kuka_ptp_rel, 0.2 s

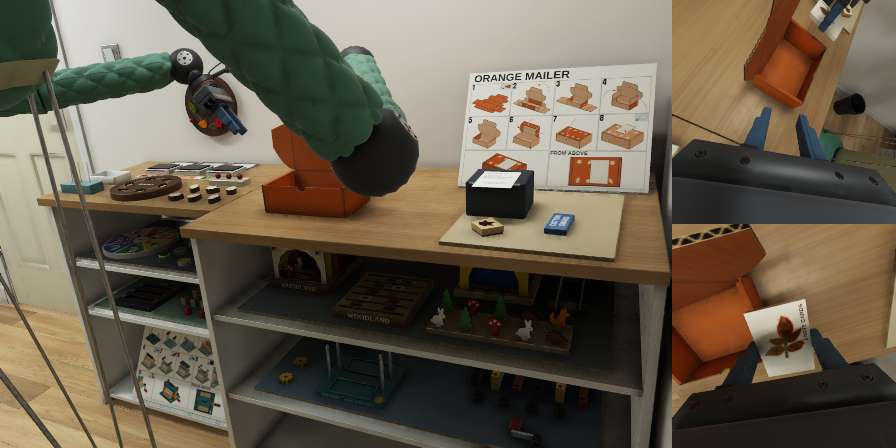R joints 30 25 -35 92 37 -103 35, 778 -202 118, -1 -1 -100, -3 -100 1, 69. L joints 38 41 -50 96 84 -67 -31, 771 141 195, 4 -64 -77, -92 -32 22, 36. Torso joints 917. Base. Camera -278 -783 400, 80 51 -33, 50 -86 -9

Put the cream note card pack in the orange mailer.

R: PTP_REL {A1 0.87, A2 -3.16, A3 -1.80, A4 -1.03, A5 -1.33, A6 -0.03, A7 0.90}
R: GRIP(65.6)
